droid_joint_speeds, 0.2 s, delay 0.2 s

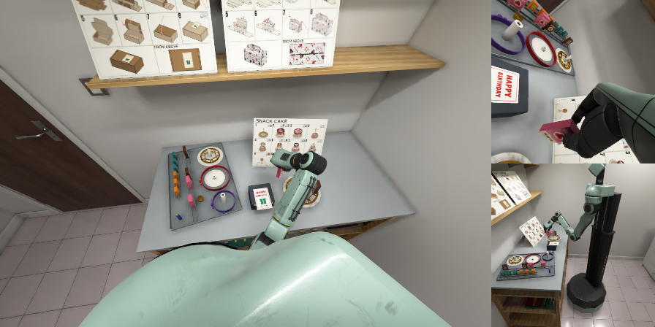R joints 77 21 107 37 -98 -80, 324 -520 983, 9 -42 -90, 99 17 3, 3, tips 20 41 148, 22 73 150, 9 54 76, -14 51 67. Torso joints 668. Base. Head -43 52. Camera 85 -51 1641, 45 -42 -79, -68 -73 0

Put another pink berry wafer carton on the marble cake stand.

[0.17, 0.14, -0.33, -0.05, 0.22, 0.02, 1.00, 0.000, 0.000, 0.000, 0.000, 0.000, 0.000, 0.000, 0.000, 0.000, 0.000, 0.000, 0.000, 0.000, 0.000, 0.000, 0.00, 0.00, 0.00]
